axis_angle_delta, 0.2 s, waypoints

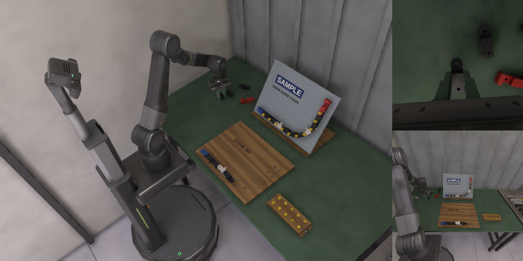R 556 88 65, 0 0 -100, 95 -32 0, 21. Base. Camera -203 -1047 1393, 29 59 -76, 80 -59 -15

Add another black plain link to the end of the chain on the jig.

position: -2.5 -3.9 0.9; rotation: 0.00 0.00 -1.00 12.0; gripper: 1.2
base: 0.0 0.0 0.0
